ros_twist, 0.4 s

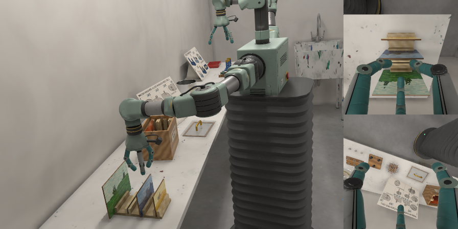R 371 -425 489, 0 0 -100, 0 100 0, 142, tips 0 -82 147, 71 41 147, -71 41 147. L 344 631 185, 0 0 -100, -65 76 0, 45, tips 0 30 146, 26 -15 146, -27 -15 146. Base. Camera -354 1520 786, 48 -81 -34, -87 -47 -13

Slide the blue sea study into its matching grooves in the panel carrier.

right_twist: {linear: {x: 0.001, y: 0.001, z: 0.000}, angular: {x: 0.00, y: 0.00, z: 0.00}}
right_gripper: {position: 0.142}
right_thumb: {thumb_x: 0.000, thumb_y: 0.000, thumb_z: 0.000}
right_index: {index_x: 0.000, index_y: 0.000, index_z: 0.000}
right_middle: {middle_x: 0.000, middle_y: 0.000, middle_z: 0.000}
left_twist: {linear: {x: 0.000, y: 0.002, z: -0.018}, angular: {x: 0.00, y: -0.01, z: 0.00}}
left_gripper: {position: 0.045}
left_thumb: {thumb_x: 0.000, thumb_y: 0.000, thumb_z: 0.000}
left_index: {index_x: 0.000, index_y: 0.000, index_z: 0.000}
left_middle: {middle_x: 0.000, middle_y: 0.000, middle_z: 0.000}
cmd_vel: {linear: {x: 0.000, y: 0.000}, angular: {z: 0.000}}
